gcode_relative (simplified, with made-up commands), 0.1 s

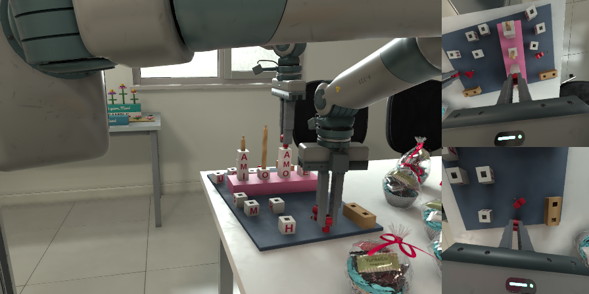R 533 -211 825, 0 0 -100, 88 -48 0, 13. L 628 32 942, 2 1 -100, 35 94 1, 13. Base. Camera 20 -628 1151, 49 83 -26, 86 -51 0

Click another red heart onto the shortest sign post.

T1 G91 G1 X5.7 Y7.9 Z10.4 A0.0 B0.0 C-2.5 S0.0
T2 G91 G1 X0.2 Y-0.1 Z0.9 A0.2 B0.0 C0.0 S28.1
